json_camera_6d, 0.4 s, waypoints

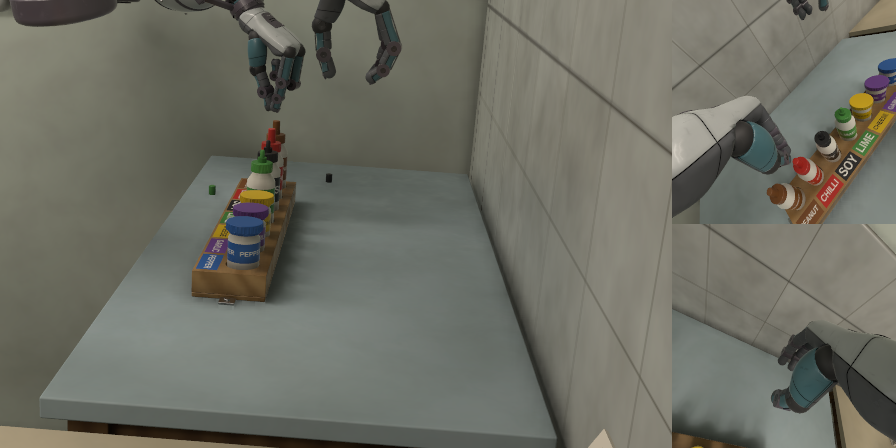R 24 -234 1520, -6 95 29, 98 11 -14, 46, tips 21 24 153, 34 91 154, 9 91 154. L -113 -224 1853, -5 96 27, -91 -15 40, 0, tips 20 -51 153, 25 -63 155, 9 -56 78. Base. Camera 554, 7 -95 -29
{"right": {"position": [0.024, -0.234, 1.520], "rotation": [0.170, -0.277, 0.946, 0.983, 0.110, -0.144], "gripper": 0.046, "thumb": [0.021, 0.024, 0.153], "index": [0.034, 0.091, 0.154], "middle": [0.009, 0.091, 0.154]}, "left": {"position": [-0.113, -0.224, 1.853], "rotation": [-0.422, 0.225, -0.878, -0.906, -0.153, 0.395], "gripper": 0.000, "thumb": [0.020, -0.051, 0.153], "index": [0.025, -0.063, 0.155], "middle": [0.009, -0.056, 0.078]}, "base": [0.000, 0.000, 0.000]}

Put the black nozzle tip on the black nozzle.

{"right": {"position": [0.023, -0.234, 1.520], "rotation": [0.172, -0.272, 0.947, 0.982, 0.125, -0.142], "gripper": 0.046, "thumb": [0.021, 0.024, 0.153], "index": [0.034, 0.091, 0.154], "middle": [0.009, 0.091, 0.154]}, "left": {"position": [-0.099, -0.225, 1.890], "rotation": [-0.422, 0.225, -0.878, -0.906, -0.153, 0.396], "gripper": 0.005, "thumb": [0.020, -0.036, 0.152], "index": [0.024, -0.079, 0.155], "middle": [0.009, -0.055, 0.089]}, "base": [0.000, 0.000, 0.000]}
